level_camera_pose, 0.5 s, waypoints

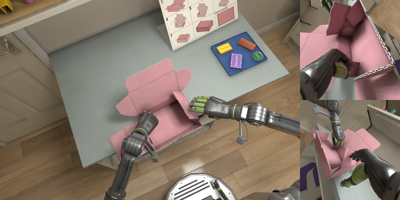R 138 907 306, -42 87 25, -85 -47 22, 87, tips 15 -4 124, 21 99 125, 4 98 125, -13 99 122, -28 98 105. L -100 972 284, -27 89 36, -70 8 -71, 0, tips 16 -49 119, 19 -60 125, 4 -57 124, -12 -53 121, -28 -56 109. Base. Camera 1867, -8 92 38, 100 9 0
R534727326458587525415453522087t500500500i500500500m500500500r500500500l500500500 L475743321473589536430508429000t500500500i500500500m500500500r500500500l500500500 B500500500

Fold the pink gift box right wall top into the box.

R533730323461578550429440538096t501494499i502508498m500506500r500506500l500504497 L474747320473590533430505429000t505474484i501523490m501509496r500503498
